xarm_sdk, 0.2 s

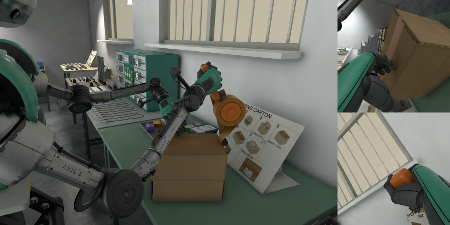R 666 52 453, 48 88 4, 74 -43 52, 0, tips 40 70 99, 19 36 78, 6 35 77, -8 28 75, -19 30 76. L 599 132 207, 48 -34 -81, 48 87 -8, 71, tips 15 -3 124, 21 -88 125, 4 -90 125, -12 -91 121, -27 -89 109. Base. Camera 138 -634 574, 45 83 -31, 88 -47 1
right.set_servo_cartesian([665.9, 52.1, 453.2, 86.1, -58.9, 154.6])
right.set_gripper_position(0)
right.move_thumb(40.3, 70.0, 99.0)
right.move_index(19.4, 36.2, 77.6)
right.move_middle(5.8, 35.3, 77.3)
right.move_ring(-7.6, 27.8, 75.0)
right.move_little(-18.8, 29.5, 76.1)
left.set_servo_cartesian([599.4, 132.1, 207.0, -174.7, 35.8, 154.2])
left.set_gripper_position(627)
left.move_thumb(15.3, -3.4, 124.4)
left.move_index(21.0, -88.3, 125.0)
left.move_middle(3.6, -90.0, 125.3)
left.move_ring(-12.4, -90.8, 121.5)
left.move_little(-26.9, -89.0, 109.2)
base.move(0.0, 0.0, 0.0)

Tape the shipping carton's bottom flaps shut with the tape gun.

right.set_servo_cartesian([656.9, 59.9, 449.7, 87.0, -58.8, 153.8])
right.move_thumb(38.3, 87.9, 81.4)
right.move_index(19.6, 34.3, 70.9)
right.move_middle(5.8, 34.7, 70.3)
right.move_ring(-8.0, 29.5, 69.8)
right.move_little(-16.0, 27.8, 68.9)
left.set_servo_cartesian([599.8, 134.9, 192.7, -177.3, 34.9, 152.7])
left.set_gripper_position(594)
left.move_thumb(15.4, -3.7, 123.9)
left.move_index(27.1, -81.2, 126.4)
left.move_middle(3.7, -90.2, 125.3)
left.move_ring(-12.6, -91.0, 121.4)
left.move_little(-27.8, -92.0, 107.8)
base.move(-0.1, 0.0, 0.0)
